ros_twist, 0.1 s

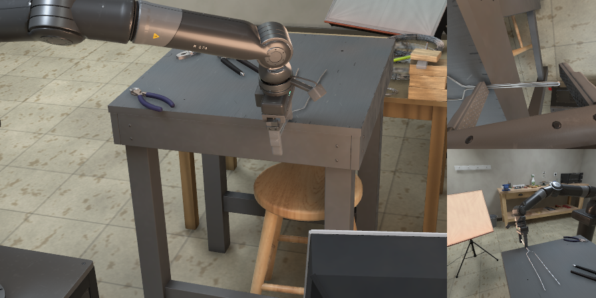R 206 -768 -1, 29 0 -96, -96 -4 -28, 103. Camera -1172 -1134 685, 84 30 -45, 32 -95 -5

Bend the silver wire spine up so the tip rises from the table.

twist: {linear: {x: 0.029, y: 0.055, z: 0.000}, angular: {x: 0.00, y: 0.00, z: 0.00}}
gripper: {position: 0.103}
